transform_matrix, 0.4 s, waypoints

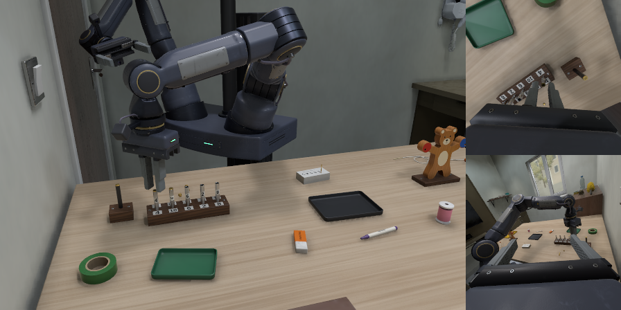R 352 -70 313, 18 98 -10, 95 -20 -22, 110. L 573 237 86, 0 0 -100, 17 -98 0, 19. Camera 1034 776 426, -75 -54 -37, -58 81 -2
right matrix: 0.232 0.955 0.185 0.352 0.059 -0.203 0.977 -0.070 0.971 -0.216 -0.104 0.313; gripper: 0.110
left matrix: 0.985 0.174 0.002 0.573 0.174 -0.985 -0.002 0.237 0.001 0.002 -1.000 0.086; gripper: 0.019

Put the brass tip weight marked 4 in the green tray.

right matrix: 0.231 0.955 0.185 0.352 0.059 -0.203 0.977 -0.070 0.971 -0.215 -0.103 0.314
left matrix: 0.984 0.176 0.018 0.574 0.176 -0.984 0.006 0.238 0.019 -0.002 -1.000 0.083
